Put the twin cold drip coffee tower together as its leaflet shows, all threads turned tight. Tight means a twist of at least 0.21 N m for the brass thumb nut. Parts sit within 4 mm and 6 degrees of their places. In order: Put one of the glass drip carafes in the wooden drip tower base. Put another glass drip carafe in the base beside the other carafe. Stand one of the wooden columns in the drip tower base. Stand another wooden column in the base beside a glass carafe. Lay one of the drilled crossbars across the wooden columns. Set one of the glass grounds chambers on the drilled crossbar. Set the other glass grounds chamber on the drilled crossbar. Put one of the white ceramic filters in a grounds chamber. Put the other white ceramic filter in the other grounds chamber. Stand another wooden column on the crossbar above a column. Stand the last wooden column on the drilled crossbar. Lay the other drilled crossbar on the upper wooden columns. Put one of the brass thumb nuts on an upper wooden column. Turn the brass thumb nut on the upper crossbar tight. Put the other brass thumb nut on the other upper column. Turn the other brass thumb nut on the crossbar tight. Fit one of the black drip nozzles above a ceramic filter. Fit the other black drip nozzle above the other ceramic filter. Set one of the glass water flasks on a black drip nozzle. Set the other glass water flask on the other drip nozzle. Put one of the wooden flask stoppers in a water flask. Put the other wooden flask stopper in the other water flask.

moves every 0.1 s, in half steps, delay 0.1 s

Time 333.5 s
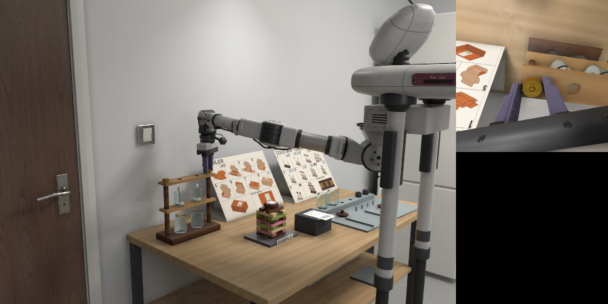C509 R478589689501600500467501406034e539539623

R500500500500474500500
hold
R500500500500500500466
hold
hold
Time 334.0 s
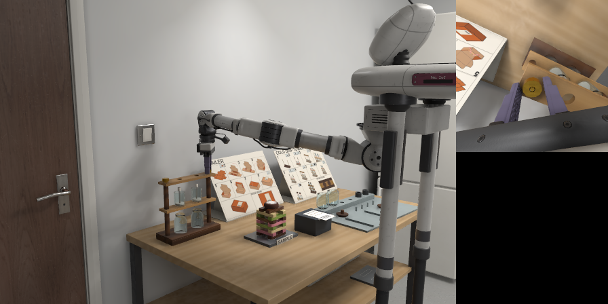C509 R478589689501600500487500401034e539539623

hold
hold
hold
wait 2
R499500502500542500500
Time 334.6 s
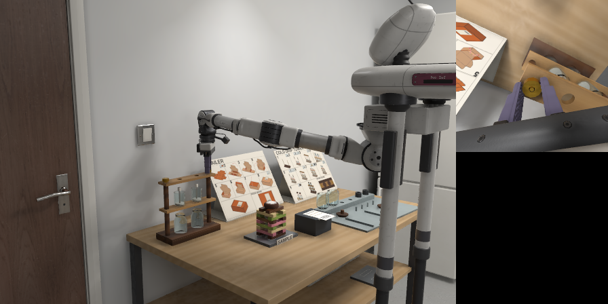C509 R478589689501600500486500401027e539539623

R499500502500584500500
R500500500500604500500
R500500500500604500500
R500500500500604500500
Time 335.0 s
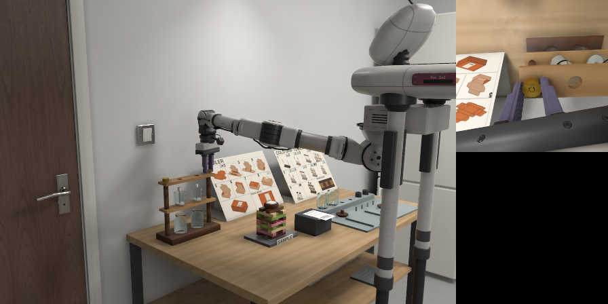C509 R478589689501600500435501424027e539539623

R500500500500604500500
R500500500500604500500
R500500500500604500500
R500500500501604498500
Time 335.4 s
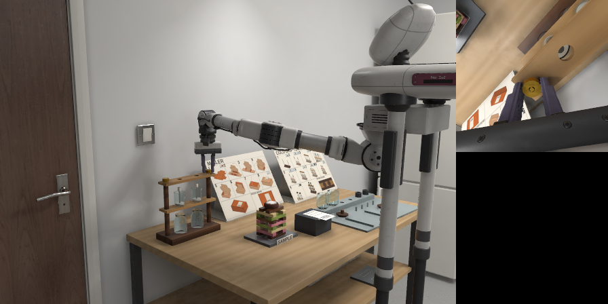C509 R478589689501600500401501490027e539540623

R500500500501604498500
R500500500500604500500
R498500499500604500500
R497500501500604500500
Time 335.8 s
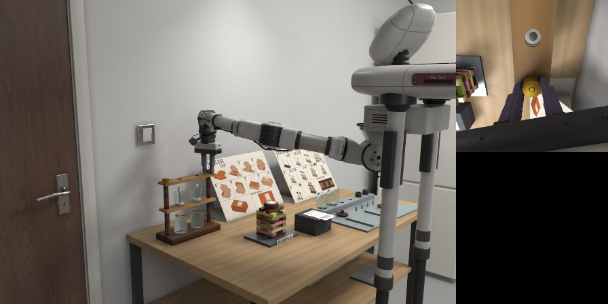C509 R478589689501600500421501561027e539540623

R497500501502598501500
R497500501502562501500
R497500501500524500500
hold
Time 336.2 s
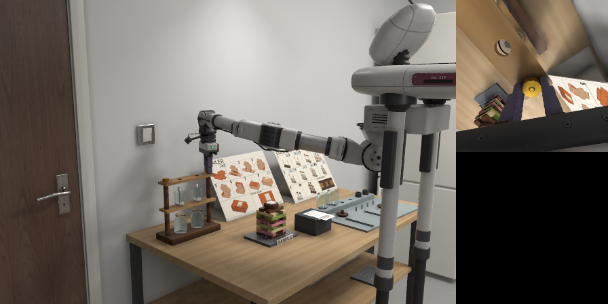C509 R479589689501600500465500594027e539541623

hold
R497500501500520500500
R497500501500538500500
R497500501500530500500
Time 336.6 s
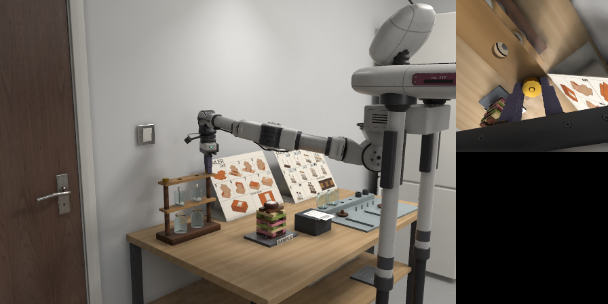C509 R478589689502600500475500597027e539541623

hold
hold
R497500501502506501500
R497500501502510501500
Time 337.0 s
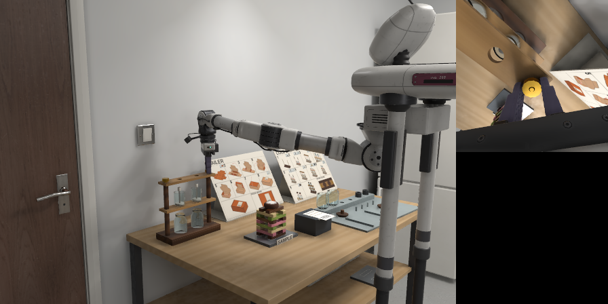C509 R478589689502600500484500599027e539541624

R497500501501508503500
hold
R497500501500500500500
hold
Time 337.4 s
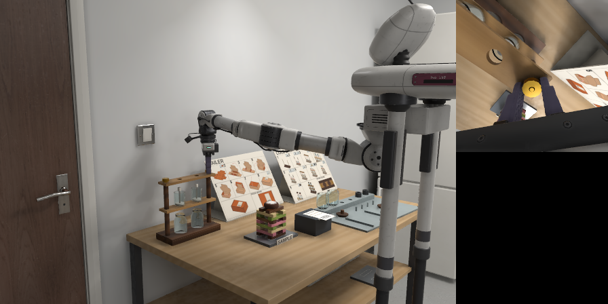C509 R479589689501600500489500599027e539541623

hold
R497500501499504502500
R497500501499510502500
hold
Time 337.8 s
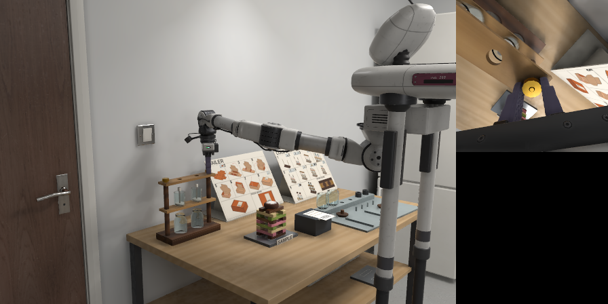C509 R479589689502600500492500600027e539541623

hold
hold
R497500501500500500510
R497500501500500500507
hold
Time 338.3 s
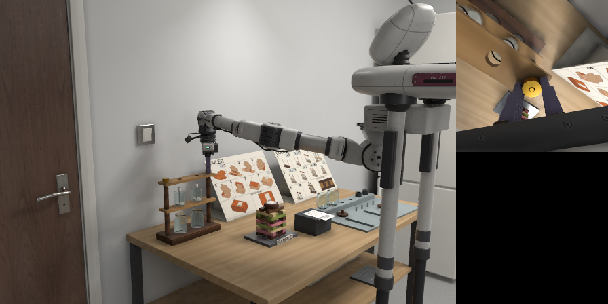C509 R479589689502600500494500600027e539541624

hold
hold
hold
R502498501500484500500
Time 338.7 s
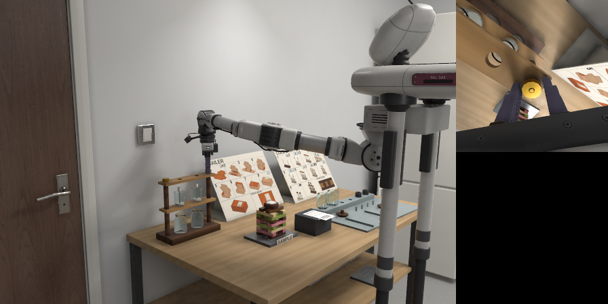C509 R478589689502600500494500600034e539541624

R500500500500458500500
R500500500500452500466
R500500500500472500500
hold
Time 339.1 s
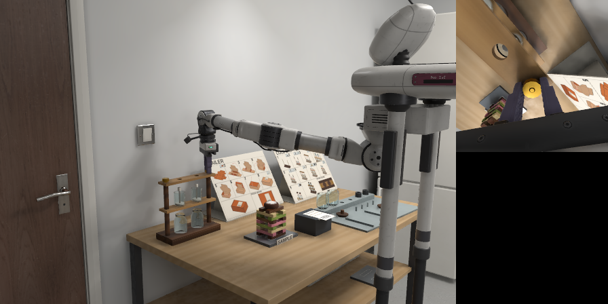C509 R478589689502600500470501595025e539541624

hold
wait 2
R501500503500522500500
R501500503500540500500
R501500503500532500500
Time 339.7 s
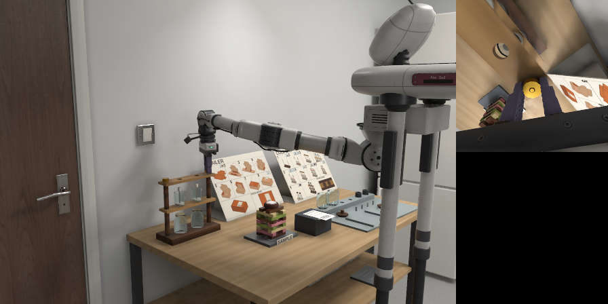C509 R478589689502600500473500596025e539541624

hold
hold
R501500503502514501500
R501500503502522501500
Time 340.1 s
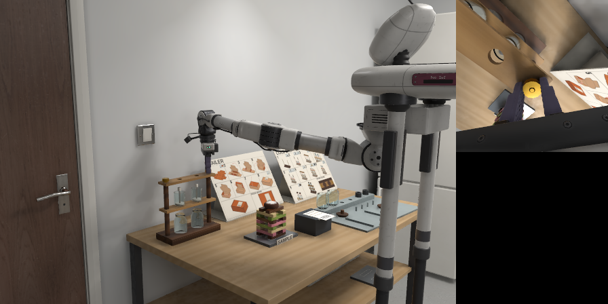C509 R478589689502600500486500599025e539541624

R501500503500516500500
hold
R501500503500504500500
hold
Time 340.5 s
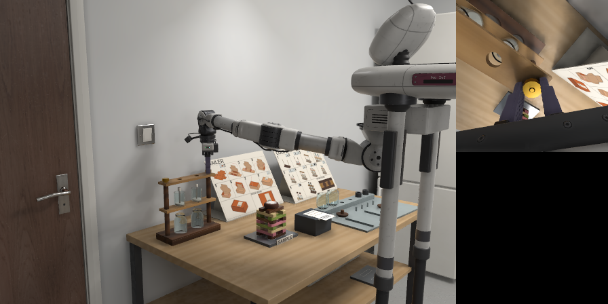C509 R478589689501600500495500600025e539541623

R501500503500504500500
R501500503500510500500
R501500503500516500500
R501500503500514500500
hold
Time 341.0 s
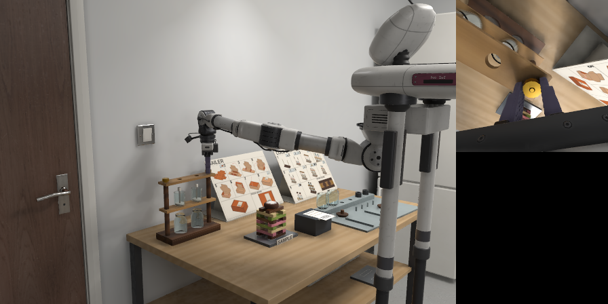C509 R478589689501600500499500600025e539541624

hold
R499500502500504500513
hold
hold
hold
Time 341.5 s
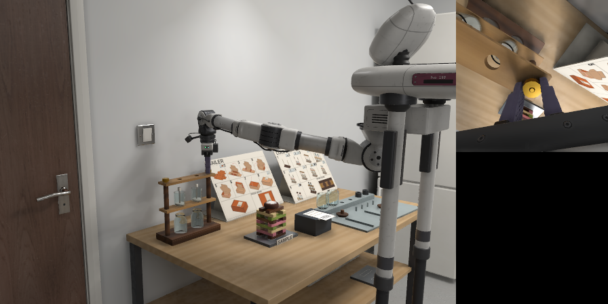C509 R478589689501600500502500600029e539541624

R500500500
hold
hold
hold
R500486500
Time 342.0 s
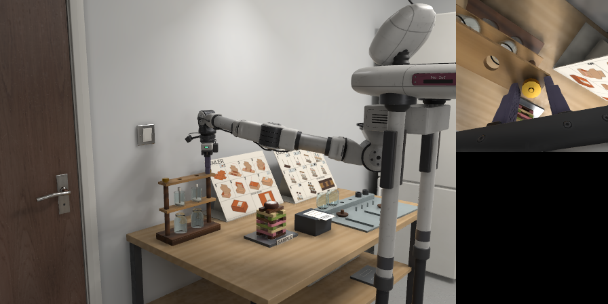C509 R478589689501600500503500600038e539541624

R500472500
R504466501
R509470504502502501500
R528480511501506503500
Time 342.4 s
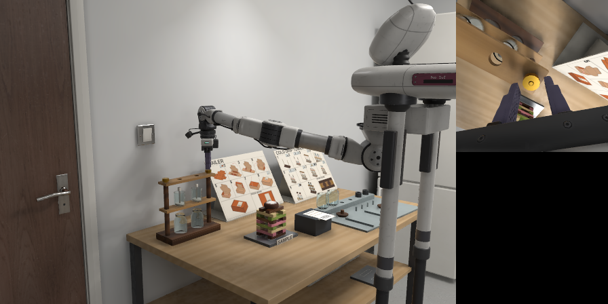C509 R479584690501600500503500600038e539539625

R549486522501510503500
R575488534500516504500
R591490543500520504500
R601494545500522504500
